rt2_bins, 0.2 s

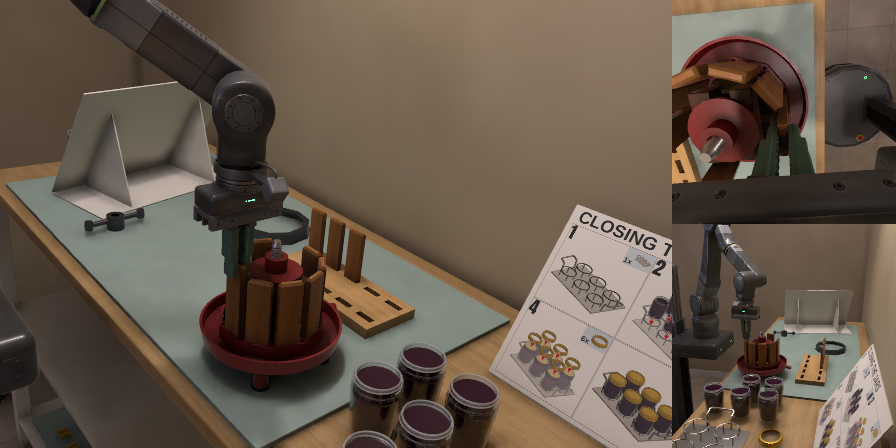R 391 -289 183, 0 -1 -100, -100 0 0, 9. Base. Camera -44 -929 600, 63 66 -40, 75 -66 10

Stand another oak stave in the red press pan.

0 128 128 120 128 128 128 255 128 128 128
